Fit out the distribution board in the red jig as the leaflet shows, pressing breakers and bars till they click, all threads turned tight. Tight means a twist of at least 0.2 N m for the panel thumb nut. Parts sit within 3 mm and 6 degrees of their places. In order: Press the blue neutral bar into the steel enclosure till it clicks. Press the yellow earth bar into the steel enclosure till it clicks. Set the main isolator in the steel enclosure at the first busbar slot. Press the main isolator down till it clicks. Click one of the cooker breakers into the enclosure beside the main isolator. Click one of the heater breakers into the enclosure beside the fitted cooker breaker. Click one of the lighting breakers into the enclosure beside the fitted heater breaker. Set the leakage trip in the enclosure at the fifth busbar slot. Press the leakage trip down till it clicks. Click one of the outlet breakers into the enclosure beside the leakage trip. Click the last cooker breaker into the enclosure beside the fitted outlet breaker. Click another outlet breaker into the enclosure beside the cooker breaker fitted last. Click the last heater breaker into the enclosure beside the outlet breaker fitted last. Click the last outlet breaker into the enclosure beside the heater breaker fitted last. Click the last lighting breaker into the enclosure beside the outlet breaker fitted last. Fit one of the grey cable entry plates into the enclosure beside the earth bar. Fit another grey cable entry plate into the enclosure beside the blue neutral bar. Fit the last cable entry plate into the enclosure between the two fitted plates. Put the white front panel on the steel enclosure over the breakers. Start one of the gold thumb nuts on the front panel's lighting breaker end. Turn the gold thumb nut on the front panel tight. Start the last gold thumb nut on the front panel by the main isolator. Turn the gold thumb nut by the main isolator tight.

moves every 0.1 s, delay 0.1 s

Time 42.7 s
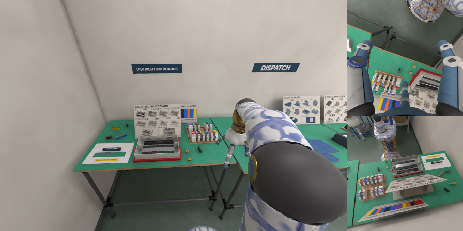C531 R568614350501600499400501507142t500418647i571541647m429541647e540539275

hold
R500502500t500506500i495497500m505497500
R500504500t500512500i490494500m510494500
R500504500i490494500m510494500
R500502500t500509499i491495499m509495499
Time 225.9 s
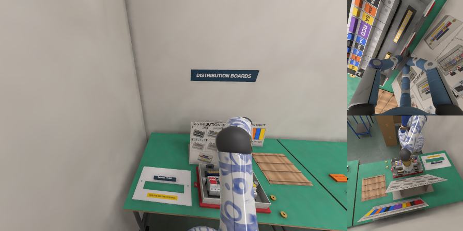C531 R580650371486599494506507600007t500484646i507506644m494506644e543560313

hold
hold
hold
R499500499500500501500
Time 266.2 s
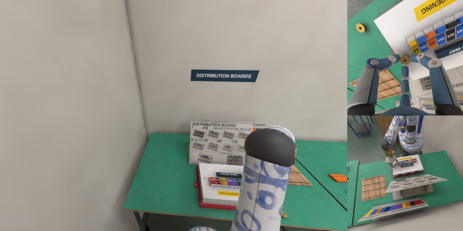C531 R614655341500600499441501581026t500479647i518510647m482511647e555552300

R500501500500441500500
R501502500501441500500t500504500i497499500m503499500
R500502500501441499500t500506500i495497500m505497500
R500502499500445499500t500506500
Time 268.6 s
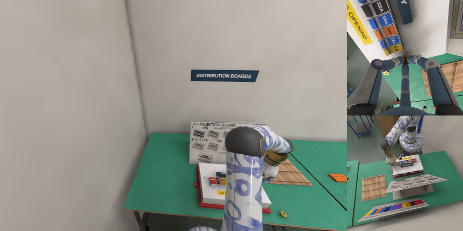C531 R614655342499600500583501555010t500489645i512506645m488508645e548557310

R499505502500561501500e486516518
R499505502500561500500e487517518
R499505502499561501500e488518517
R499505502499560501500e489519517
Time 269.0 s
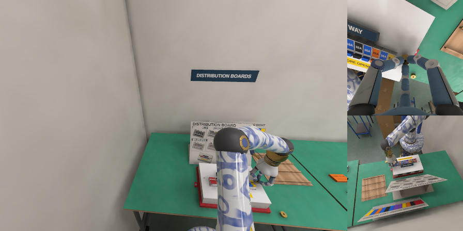C531 R614655342500600500595500469010t500489645i512507645m488508645e543563316

R500505502499560501500
R500506501499561500500
R500506501499561500500
R500506501499560501500e492522516
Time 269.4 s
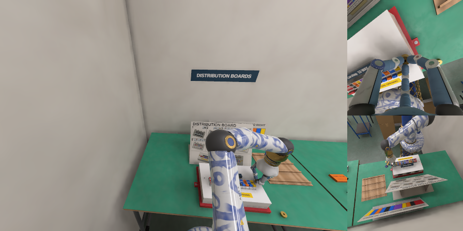C531 R614655342500600500535500406010t500489645i512507645m488508645e539570322

R500506501499561501500e493524516
R499506501499561501500e493523514
R499505501499557501500e495521512
R499504501499536501500t500504497i490495495m509494495
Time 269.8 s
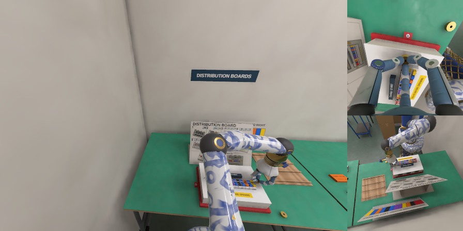C531 R614655341500600500450500414010t500489645i512507645m488508645e535578328

R499503501499509501500t500497500i499500499m501499499
R499502501500478500500t500491502i505503501m495502501
R499500501500454500500t500491503i506505502m494503502
R499500501501443500500t500490503i507505502m494504502e505483490
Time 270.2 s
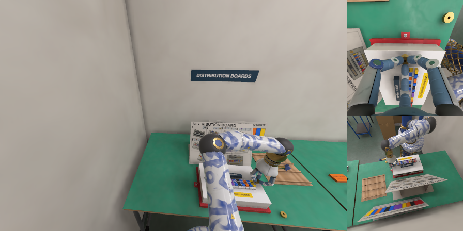C531 R614655341500600500453499412014t500485645i513507645m486507645e535579328

R500500501501440500500i506504502
R500499501501440499500t500499500m499501500
R500499500501440499500i500499500e507482487
R500499500501442500500
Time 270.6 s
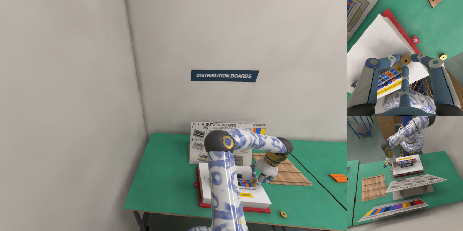C531 R613655342500600499540500408028t500478647i519512647m482511647e537571323

R500499500501441500500t500501500i498499500
R500499500501441499500e509484486
R500500500501440499500
R500500500501441500500
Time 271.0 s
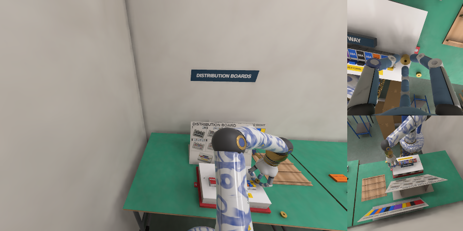C531 R613655342500600499596500474026t500479647i518511647m482510647e541564317

R501499500501441500500e511487486
R500499500501441499500
R499500500501441499500
R500499499500441500500
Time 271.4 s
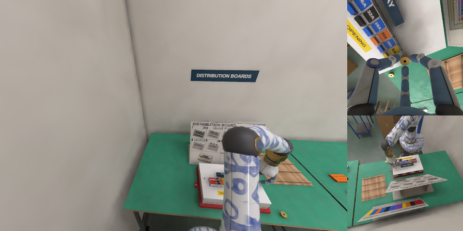C531 R613655341500600500581500559025t500479647i518511647m482510647e546558310

R501499500500440500500e511493488
R500500501501441500500
R500500500501441499500
R500499499501442499500
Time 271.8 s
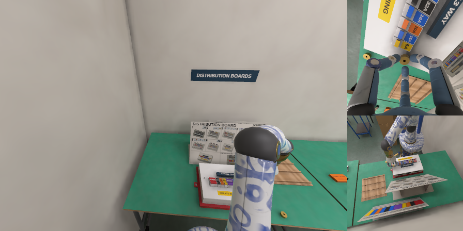C531 R613655342499600500504500600025t500479647i518511647m482510647e552554304

R500499500500441499500
R500500500500441499500
R500500500500441500500e508497492
R500500500500441500500
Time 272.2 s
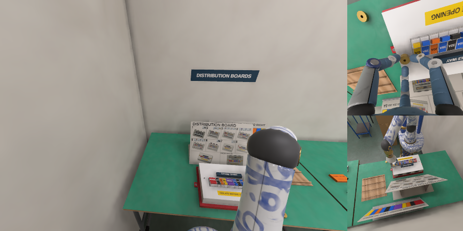C531 R613655341500600500425500566025t500479647i518511647m482510647e557551299

R500502500500441500500t500504500i497498500m502499500
R501503499501441500500t500506500i495497500m504498500
R500502500501444500500
R499501500500466499500t500500499i495497499m504497500
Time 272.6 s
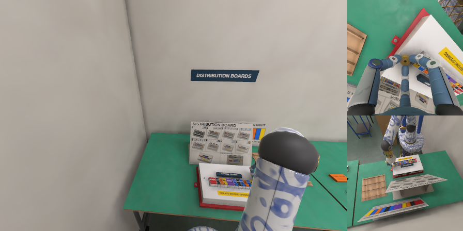C531 R614656341499600499401499483020t500483647i515509647m484509647e561550295

R499501500500488499500t500504498i496496497m504498498
R500501500t500508496i493494495m507497496
Ri493495496
hold
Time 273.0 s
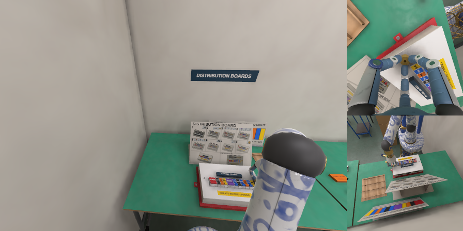C531 R613656341500600499407500463018t500484647i514509647m485508646e562550294

Rt500506498i493494497
R500501500500514501500
R500501500500537501500m505499498e493502508
R499501500500554500500
R499502500499559500500
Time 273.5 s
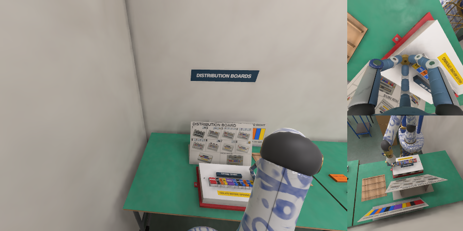C531 R614656342499600500401499488016t500484647i514508647m486508645e561550295

R499502500499560501500
R499502500500560501500m502498499
R499502500500560501500e488506513
R499502500499561501500
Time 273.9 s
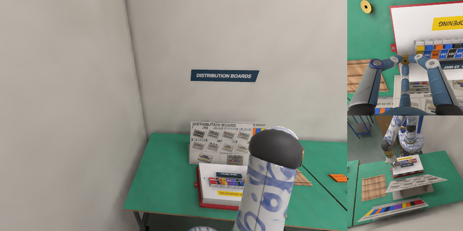C531 R614656341500600500428500569016t500484647i515508647m487508645e557551299

R499503501499561501500
R499503500499561501500
R499503500499561501500e488508515
R498503501499560501500
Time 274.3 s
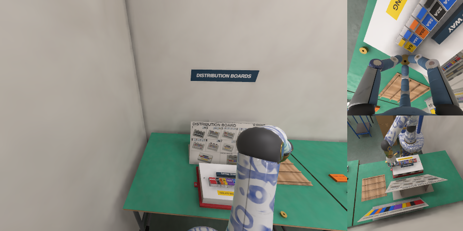C531 R614655341500600500509500600016t500484647i514508647m487508645e552554304

R499503501499560501500
R499503501499561501500e487513516
R499503501499560500500i493494495m502498500
R499503501499560500500
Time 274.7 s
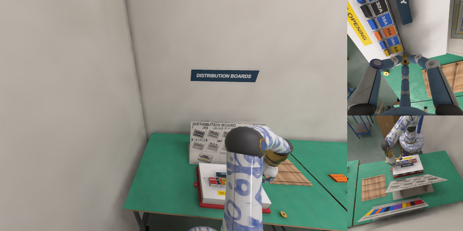C531 R614655341499600499584501555016t500485647i514508647m486508645e547558311

R499504501500560501500e488515517
R499504501500560501500e488518518
R499504501499560501500i494497498m504497498e488518517
R499504501499560501500e490519516
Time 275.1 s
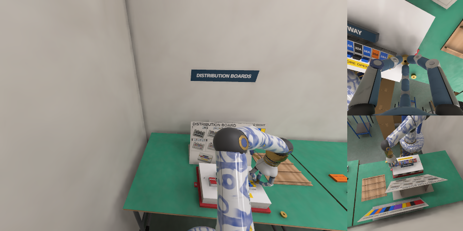C531 R614655342500600500595500468014t500486646i512506645m487509645e542564317

R499505501499560501500t500505498i493497498m505496498e490519516
R499505500499560501500t500505498i492497497m506495498e491520515
R499505500499560501500t500505497i491496496m507495497e492520514
R499505501499560501500t500505497i490496495m508495496e493521514
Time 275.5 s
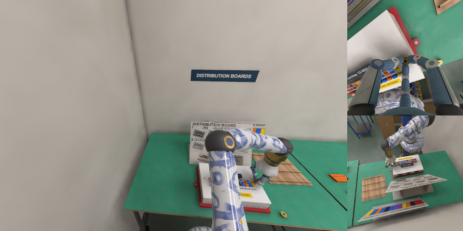C531 R614655342500600500535500406011t500488645i513506645m488508645e538572323

R499505501499561501500i489496495m509494495e493521514
R499505501499561501500t500507497i488495494m510494495e494521512
R499504501499547501500t500505498i489496495m508494496e496516509
R499503501499523501500t500500499i495500498m503498498
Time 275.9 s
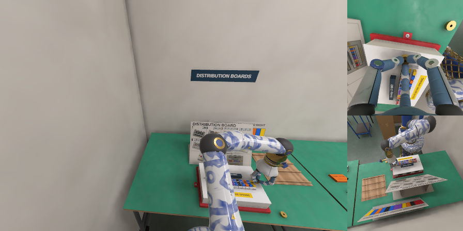C531 R614655341500600500448500414011t500488645i513505645m488508645e535580329

R499501501500493500500t500494502i502504501m497501501
R499499501501464500500t500491502i505505502m494503502
R499498501501446500500t500490503i506506502m494504502e503483490
R500499500501441499500m496502501
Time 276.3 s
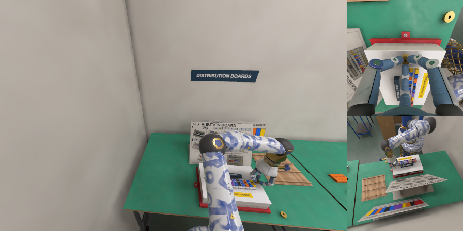C531 R614655341499600500453499412016t500484646i514508645m486508645e535579328

R500499500501440499500t500498500
R500499500501441500500t500501500i501500500e507482487
R500499500501441500500i500499500
R500499501501440499500i499499500
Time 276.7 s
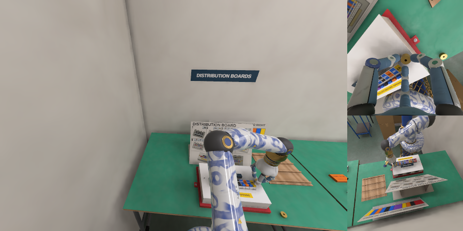C531 R613655341499600499539500408026t500479647i519511647m482510646e538571323

R500499500501440499500e508484486
R500500499501441499500
R500500500501441500500
R500499500501442500500
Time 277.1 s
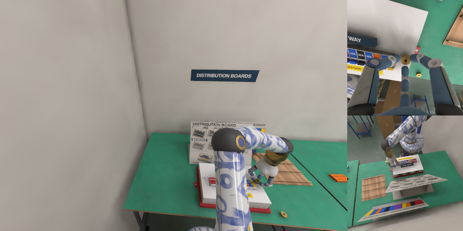C531 R613655341500600500597500474025t500480647i518510647m482510646e542563316

R500499500501441499500e510488487
R500500500501440499500
R500500500500440499500
R501499500500441499500
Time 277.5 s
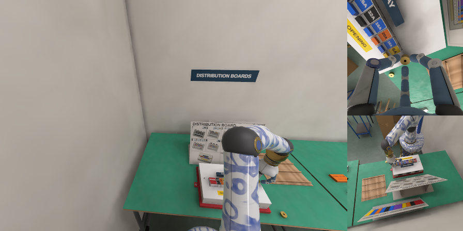C531 R613655341500600500581500559025t500480647i518510647m482510646e547557310

R500499500501441500500
R500499500501441500500e510493489
R500499500500441499500
R500500500500441499500
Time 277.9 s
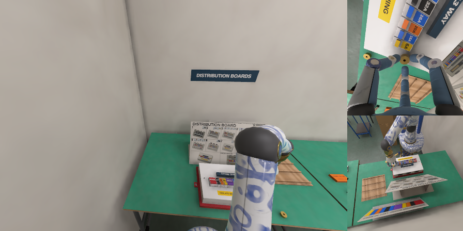C531 R613655342499600500504500600025t500480647i518510647m482510646e552553304

R500500499500441500500
R501499499501441500500
R500500500501442500500
R500501500500441499500
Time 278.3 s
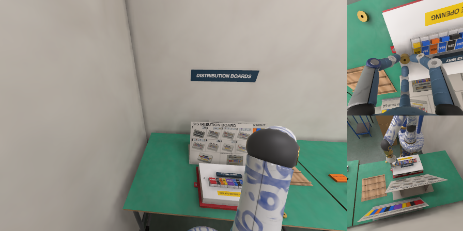C531 R613655341499600500425500566025t500480647i518510647m482510646e557551299

R500502500500441499500t500506500i495497500m504498500e507499494
R500503500501441500500
R500502500501455500500t500506500i495497500m504498500
R500501500500479500500t500500499i499499499m504498500
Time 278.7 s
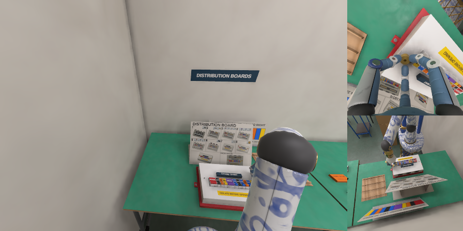C531 R613656342499600499402499482019t500483647i515509647m484509647e561550295

Rt500504498i496496497m504498498
R500501500500500500500t500507497i492494496m507496497
Rm506497497
R500501500500514500500
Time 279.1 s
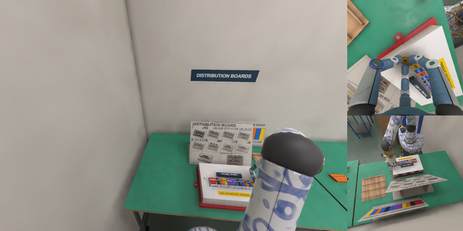C531 R613656341499600499407499463014t500485646i513508646m487507646e562550294

R500502501500538500500i493496497m506497497
R500502501500555501500t500504498i492495495m507496496
R500503500500560501500t500505498i491495495m508495496e490504511
R500503500500561501500t500506497i489494494m509495495
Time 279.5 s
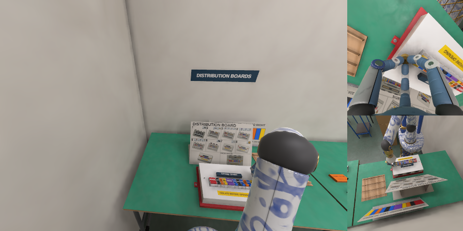C531 R614655342499600500400499509010t500488645i512507646m488507646e560550296

R500503500500560501500m510494494
R500503500499561501500t500507496i487493492m511494493
R500503500499562501500t500508496i486492492m512493493e488506515
R500503500500561501500t500509495i485491491m513492492
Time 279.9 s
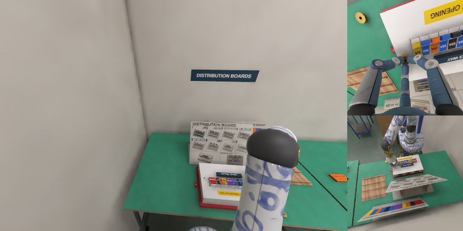C531 R614655342500600500445500583010t500489645i512507646m488507646e556552300

R500503500500561501500
R500503499499561501500e487509515
R499503499499561501500
R499504499499561501500
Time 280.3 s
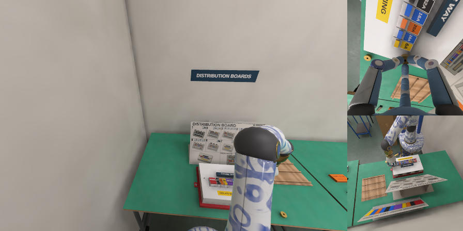C531 R614655341500600500531500595010t500489645i512507646m488507645e551554306

R499504499500561501500e486513517
R499504500499561501500
R498504500499561501500
R498504500499561501500
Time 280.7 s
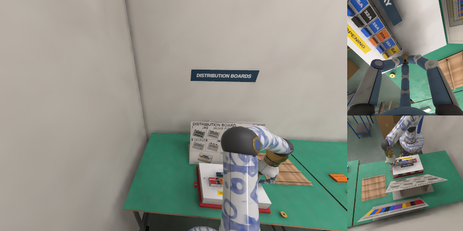C531 R614655341501600500593499536010t500488645i512507646m488507645e545559312

R498504500499561501500e487518518
R498504500499561501500e487520519
R498505500500561501500e489520518
R498505501500561501500e491521517
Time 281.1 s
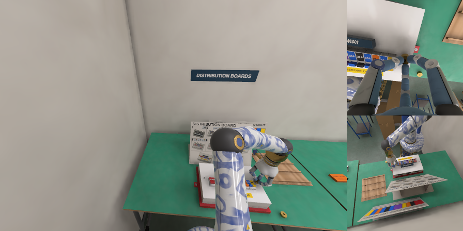C531 R614655341501600500586499449010t500488645i513506646m489508645e540566319

R498505501499561501500e492522516
R499505501499561502500e493522515
R499505501499561502500e495522515
R499505502499552501500e495519512
